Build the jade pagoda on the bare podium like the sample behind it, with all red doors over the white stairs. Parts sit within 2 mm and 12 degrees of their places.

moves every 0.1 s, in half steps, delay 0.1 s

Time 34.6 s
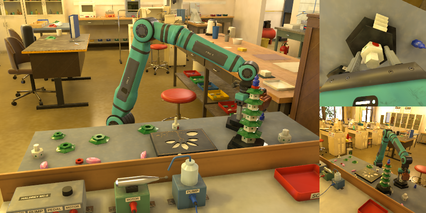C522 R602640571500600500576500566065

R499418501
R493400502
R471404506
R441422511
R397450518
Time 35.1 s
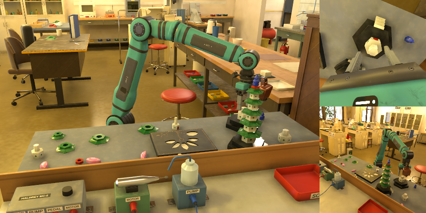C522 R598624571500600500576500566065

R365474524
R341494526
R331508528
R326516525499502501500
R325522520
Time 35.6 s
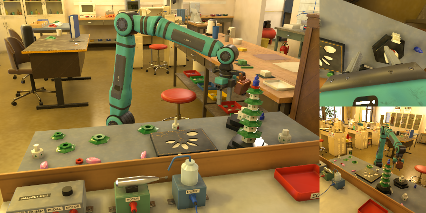C522 R570623575500600500576500565065

R325522511
R325524503
R324524494
R325524484
R327524473
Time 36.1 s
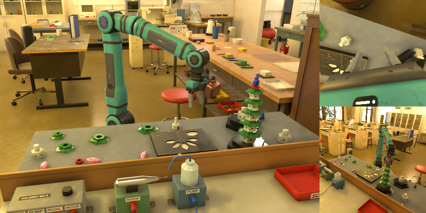C522 R537628575500600500576500565065

R330524464
R332526456
R333526451
R339530448
R349534449
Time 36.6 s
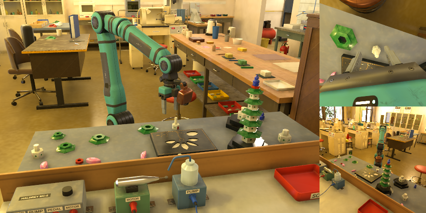C522 R505633567501600500576500565065

R369538454
R393540463
R425540475
R454536482
R476524491
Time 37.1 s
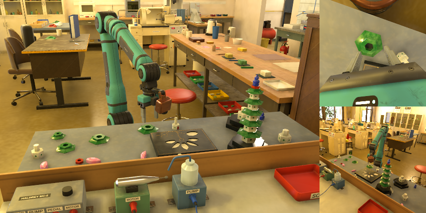C522 R485641560500600500576500565065

hold
hold
R499500501500502500500
hold
hold
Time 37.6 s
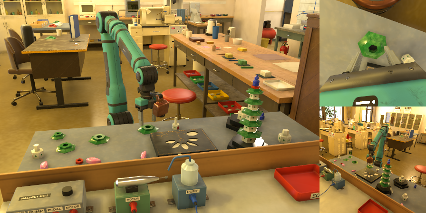C522 R484643560500600500576500564065

R503514500500498500500
R503528500
R503536500
R500534500
R500522500
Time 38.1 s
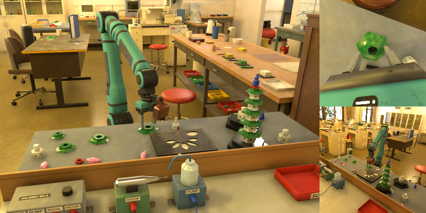C522 R485647559500600500576500565065

hold
hold
R499500501500500500478
hold
hold
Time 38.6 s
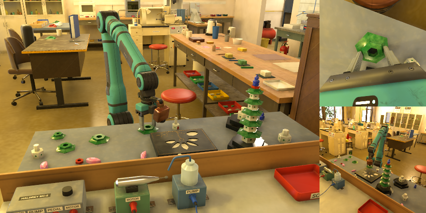C522 R485649559500600500576500565054

hold
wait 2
R501478501
R504452501
R519416503
R540390507
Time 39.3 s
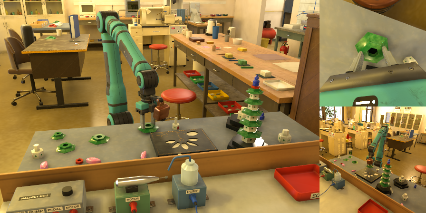C522 R485644559500600500576500565053

R575384509
R611394512
R641418514
R658440516501500499500
R668458517
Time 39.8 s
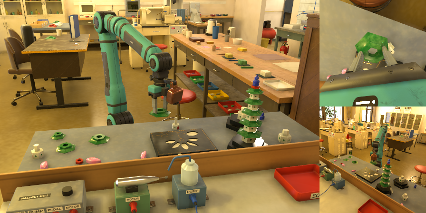C522 R505626561499600499576501565053

R672472519
R674480520
R675482521
R677484520
R677484520
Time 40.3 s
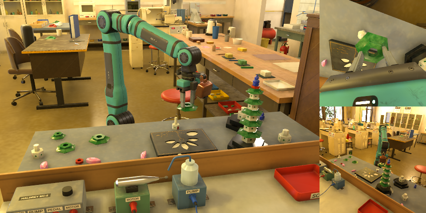C522 R538621564499600500576501565053

R677484520
R675484521
R674484520
R675486518
R671490517
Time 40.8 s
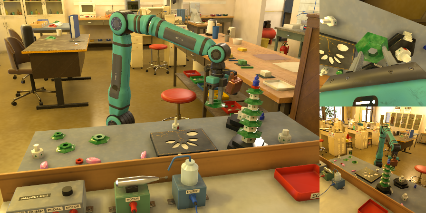C522 R572618568500600500576500565053

R662496518
R641504514
R617512514
R583520510
R553522507
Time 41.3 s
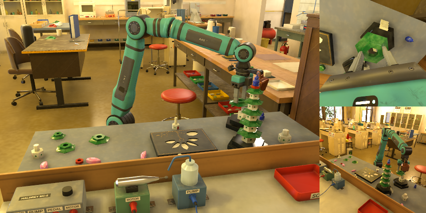C522 R598620570500600500576500565053

R526516504
R511508502
hold
hold
hold
hold
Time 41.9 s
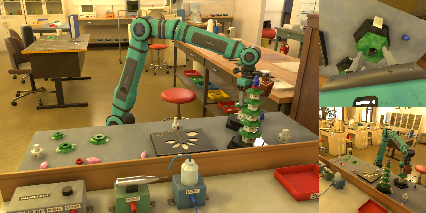C522 R602622571500600500576500565053

R497500503
R496504502499500501500
R496508502
R497510503
R497510503
R497512503
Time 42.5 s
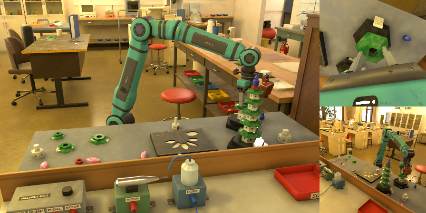C522 R602624571499600500576501565053

R499512501
R499512501
R499512501
R499512501
R499512501
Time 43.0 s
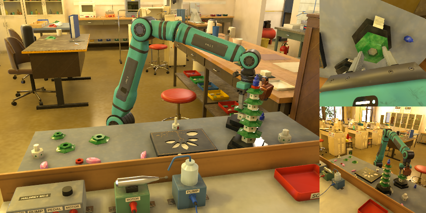C522 R602627571499600500576501565053

R499512501
R499512501
R499512501
R499510501
hold
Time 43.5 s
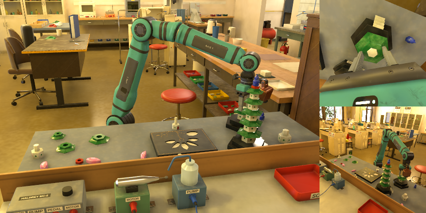C522 R602630571499600500576501565053

hold
R497500503500500500513
hold
hold
R499498501
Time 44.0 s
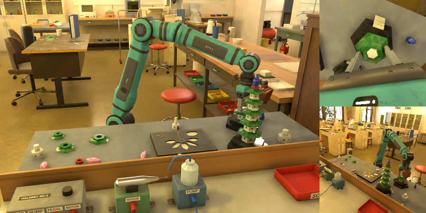C522 R602631571499600500576501565066

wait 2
R497474500500500500493
R500454497
R519440479500508500500
R540444458500516500500
R570464429500534500500
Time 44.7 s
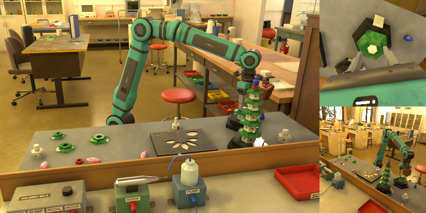C522 R604624568499600500578501563059

R592486405500550500500
R604506389499562499500
R610520381499566499500
R609530383499566499500
R604536389499564499500
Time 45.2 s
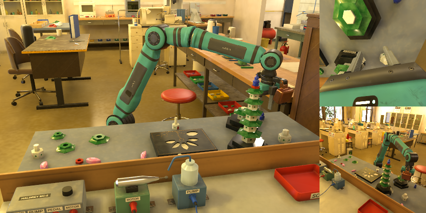C522 R623625548499600500595501530059

R592542402499554499500
R574544419499542499500
R553542445499526499500
R532536464
hold
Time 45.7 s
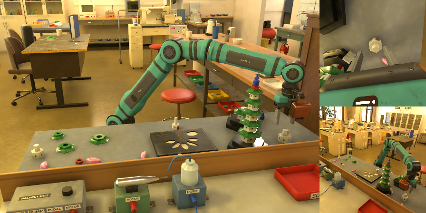C522 R637633533499600500600501504059

R505510494
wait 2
R499498501
hold
R499502501500502500500
R499520501501504499500
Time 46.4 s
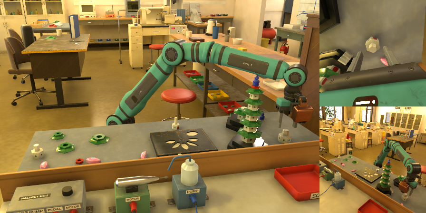C522 R638635532500600500600500503059

R497544500501508499500
R497566500
R499574501
R499566501
R499552501
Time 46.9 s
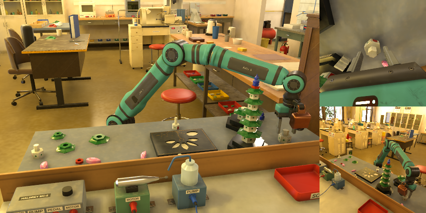C522 R638645532500600500600500499059

hold
R499514501
hold
R497500503500500500476
hold
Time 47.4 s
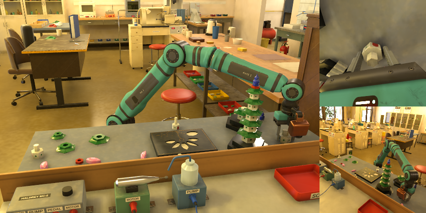C522 R638651532500600500600500499059

hold
R499496501
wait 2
R499476501
R497454503500498500500
R486418512500490500500
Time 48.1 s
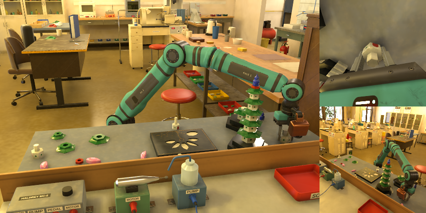C522 R638649532500600500600500499047

R474392525500480500500
R454380548500466500500
R435382568500454500500
R419394586500446500500
R410406596500444500500
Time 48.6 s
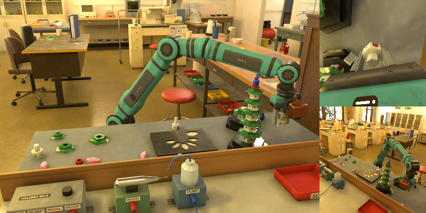C522 R630629541500600500598500521047

R402424605500442500500
R398438610500442500500
R396458608500444500500
R399476605501450501500
R412500591501460501500
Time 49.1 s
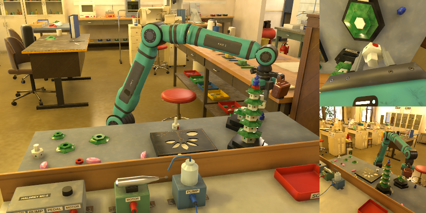C522 R611618561500600500583500556047

R429518576501472501500
R451528550
R470528533500492500500
R485518516
R493510507
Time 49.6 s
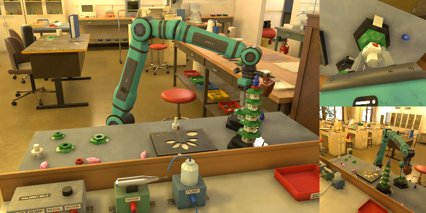C522 R602623571500600500575500566047

hold
hold
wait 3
R496500502
R496504502
R499508501
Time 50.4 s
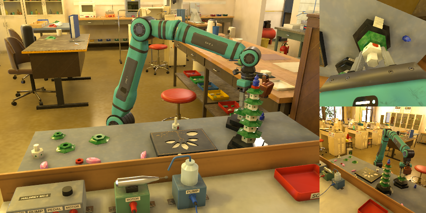C522 R601624571500600500575500566047

R499510501
R499512501
R499512501
R499510501
R499506501
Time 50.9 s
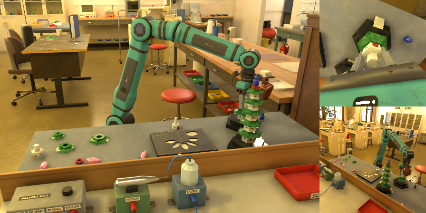C522 R601627571500600500575500566047

hold
R499500501501498499513
hold
hold
R497498503500500500500
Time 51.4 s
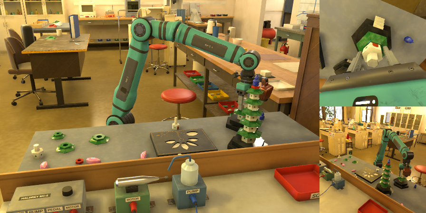C522 R601628571500600501575499566060

hold
hold
hold
R499494501
R499476501
R499452501
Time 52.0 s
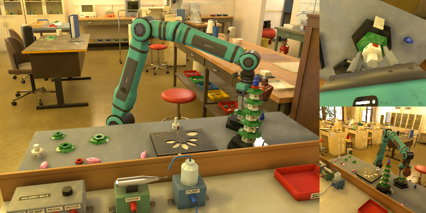C522 R601628571500600501575499566060

R497422500
R493402499
R467408495
R436426488
R394456480
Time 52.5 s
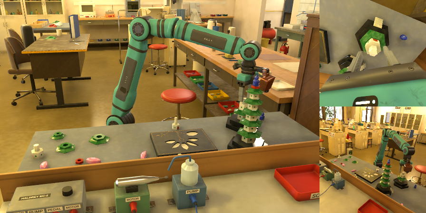C522 R599614570500600501575499566060

R361480474500498500500
R340500468500496500500
R331512469499494499500
R328520466499494501500
R327524467499494501500
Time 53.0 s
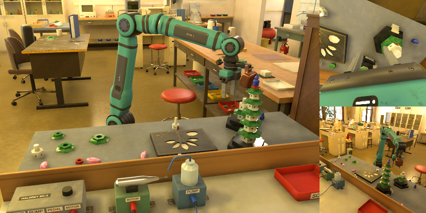C522 R573611564501600501574499568060

R326528466499494501500
R326528466499494501500
R327528467499494501500
R327528467499492501500
R327528467
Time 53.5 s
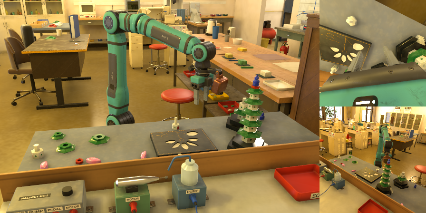C522 R540617558500600501571499570060

R326528466499492501500
R327526464
R327526464499494501500
R328528466499494501500
R327528467499494501500
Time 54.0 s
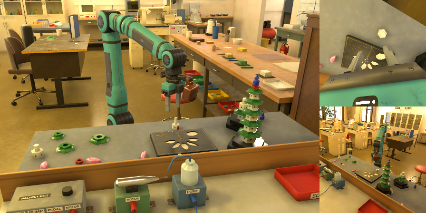C522 R507623551500600501568499574060

R328528466497492500500
R327528464
R327528464499494501500
R327528464499494501500
R327530464499492501500
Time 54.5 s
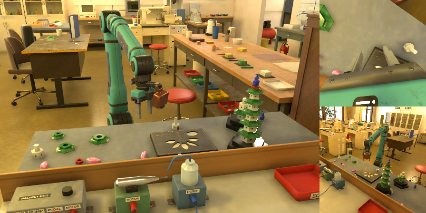C522 R475628544501600500565499576060

R328530466
R333534467500494503500
R343538468
R363542473500496503500
R388544477
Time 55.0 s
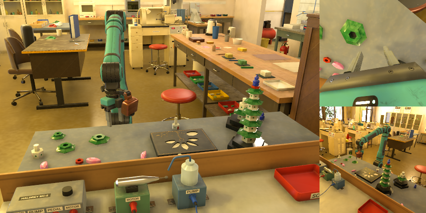C522 R443635537501600500562499579060

R423540484
R450536490
R476524494
R489514498
hold
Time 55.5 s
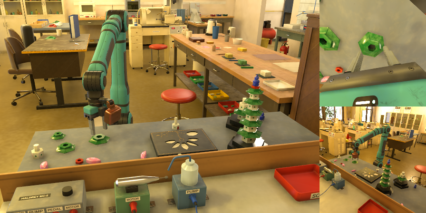C522 R431642534501600500561500579060

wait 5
R501498501
hold
hold
R501514501
R503528500
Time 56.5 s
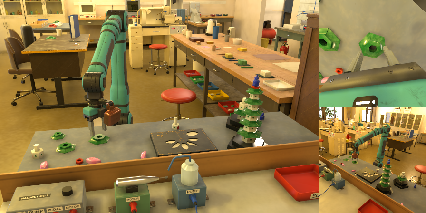C522 R430643534500600500561500579060

R503534500
R501532501
hold
R500510503
hold
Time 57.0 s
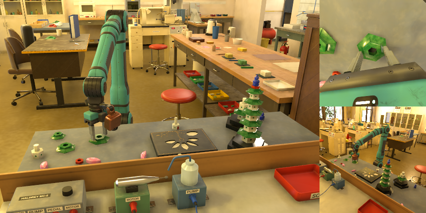C522 R431649534500600500561500579060

R501500501499500501478
hold
hold
hold
hold
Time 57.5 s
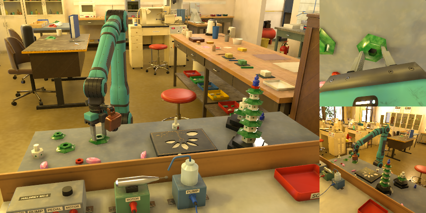C522 R431649534500600500561500579048

hold
R500478503
R506454503
R530424508
R563404514500502500500
R602404522
R632412530500504500500
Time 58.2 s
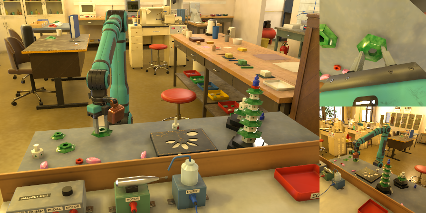C522 R438637536499600499561501579048

R650430534501504499500
R663442537500506497500
R668452539500506497500
R670456538500506497500
R670460538500506497500
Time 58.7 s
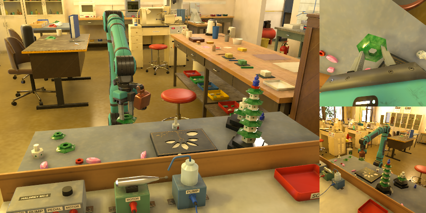C522 R468625542499600499564501577048

R670460538501508499500
R672462537
R672462540501508499500
R673462538
R672462540500508497500
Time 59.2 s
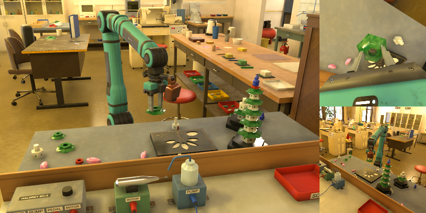C522 R501618549499600500567501574048

R672462540
R672462540500508497500
R673460538
R673462538500508500500
R673464538
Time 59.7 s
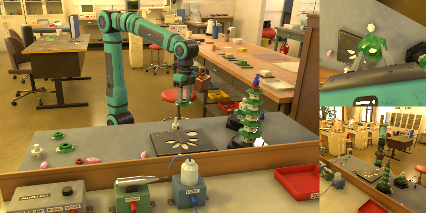C522 R533611556500600499571501571048

R673466538501508499500
R673468538501506499500
R673470538501508499500
R673474538
R673480538500506497500
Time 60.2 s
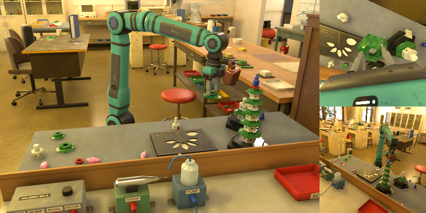C522 R566605563499600500574501568048

R669490537500506497500
R660498535
R639512532
R615522526500502500500
R580530519
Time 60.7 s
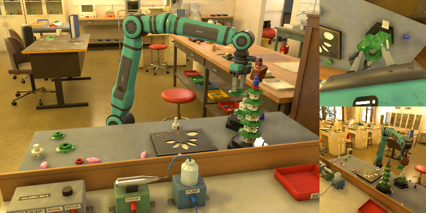C522 R595606569500600500575501566048

R549530512
R523520507
hold
hold
hold
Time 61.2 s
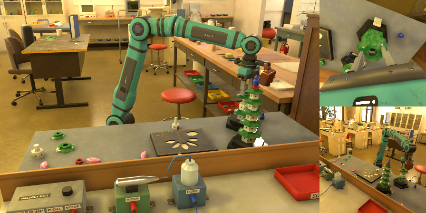C522 R602610571500600500576501565048

R499498501
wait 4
R496494502
hold
hold
R496498502
R497500500
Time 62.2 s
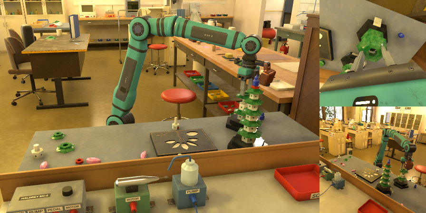C522 R601610571500600500576501565048

R497504500
R499506501
R499510501
R499512501
R499512501
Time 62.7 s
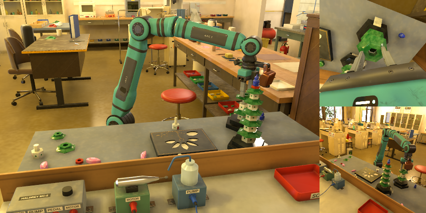C522 R601612570499600500576501565048

R499512501
R497512503
R497512503
R497512503
R499512501
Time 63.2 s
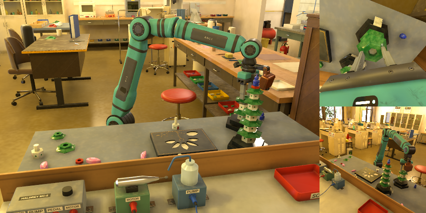C522 R601615571500600500576501565048

R499512501
R499512501
R499510501
R499508501
hold
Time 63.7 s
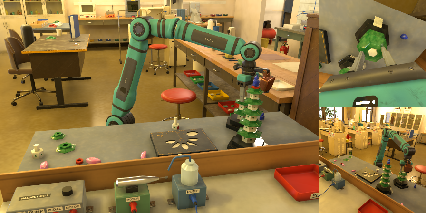C522 R602618570500600500576501565048

R497502503501500499513
hold
R496498502
hold
hold
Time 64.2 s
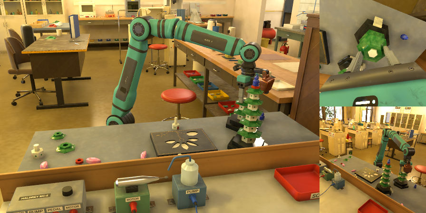C522 R601619570500600500576500565061

hold
R499474501499500499493
R492454500
R467440492
R433442482500498500500
R394456468500496500500
